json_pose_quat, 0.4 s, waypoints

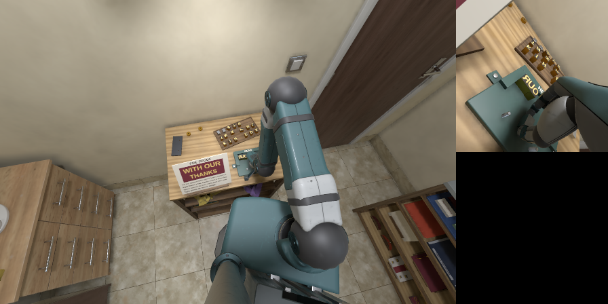R 409 156 31, 4 -12 -99, 84 54 -3, 9, tips 15 30 124, 15 62 125, 7 44 63. Base. Head 14 63. Camera 1 188 950, 44 11 -89, 24 -97 0
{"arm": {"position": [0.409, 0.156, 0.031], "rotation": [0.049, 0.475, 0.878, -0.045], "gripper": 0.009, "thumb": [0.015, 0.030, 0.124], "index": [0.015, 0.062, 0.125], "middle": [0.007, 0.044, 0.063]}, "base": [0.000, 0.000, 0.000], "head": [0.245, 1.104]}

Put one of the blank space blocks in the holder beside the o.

{"arm": {"position": [0.409, 0.156, 0.029], "rotation": [0.039, 0.489, 0.870, -0.040], "gripper": 0.000, "thumb": [0.016, 0.037, 0.123], "index": [0.016, 0.055, 0.123]}, "head": [0.243, 1.103]}
